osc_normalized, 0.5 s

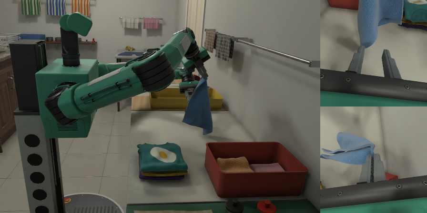R 641 -46 338, 56 27 -79, 82 -1 58, 3. L 640 132 160, 4 -88 -47, -100 0 -10, 34. Base. Camera 315 -1192 610, 11 93 -34, 99 -10 3

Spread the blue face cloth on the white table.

[0.000, 0.000, 0.000, 0.000, 0.000, 0.000, 0.94, 0.000, 0.000, 0.000, 0.000, 0.000, 0.000, 0.38, 0.000, 0.000, 0.000]
